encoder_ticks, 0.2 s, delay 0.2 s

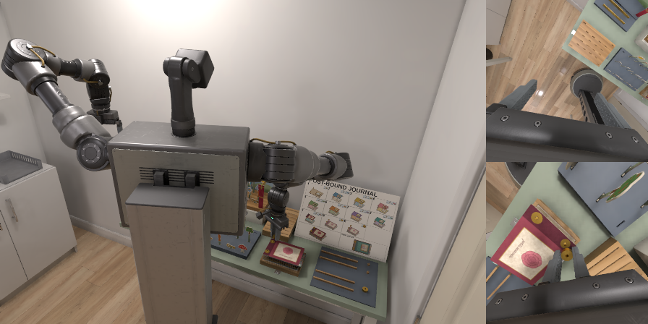R joints 65 45 -107 110 -62 -28 -157, 375 -298 885, 0 -1 -100, 79 62 0, 21. L joints -24 133 24 117 -65 31 142, 425 436 1292, 0 0 -100, 0 -100 0, 110. Torso joints 917. Base. Camera -719 -216 1797, 89 6 -45, 8 -100 3
2791,2555,827,3302,1338,1729,264,21,1779,3559,2322,3377,1309,2401,3662,110,917,0,0,2048

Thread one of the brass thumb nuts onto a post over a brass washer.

2805,2538,783,3310,1365,1720,94,12,1778,3559,2321,3377,1310,2399,3662,110,918,0,0,2048
